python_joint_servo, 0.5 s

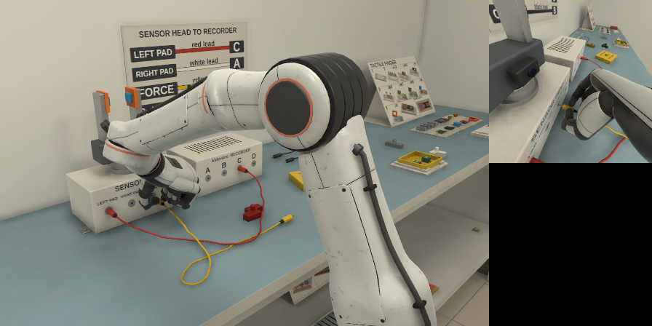R joints 9 16 98 -69 64 115, 685 -247 41, 46 -12 -88, -25 -97 0, 0, tips 25 50 155, 26 78 157, 9 63 91, -14 60 81, -31 59 74. Torso joints 356. Base. Camera 9 413 488, 51 -79 -35, -84 -54 -1
arm.servo_j([0.158, 0.286, 1.707, -1.197, 1.115, 2.002])
arm.gripper.move(0.000)
arm.move_thumb(0.025, 0.050, 0.155)
arm.move_index(0.026, 0.078, 0.157)
arm.move_middle(0.009, 0.063, 0.091)
arm.move_ring(-0.014, 0.060, 0.081)
arm.move_little(-0.031, 0.059, 0.074)
torso.move(0.356)
base.move(0.000, 0.000, 0.000)

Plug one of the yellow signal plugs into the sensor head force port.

arm.servo_j([0.158, 0.292, 1.699, -1.198, 1.115, 2.002])
arm.move_thumb(0.026, 0.058, 0.152)
arm.move_index(0.027, 0.071, 0.153)
arm.move_middle(0.009, 0.064, 0.090)
arm.move_ring(-0.014, 0.061, 0.079)
arm.move_little(-0.031, 0.059, 0.073)
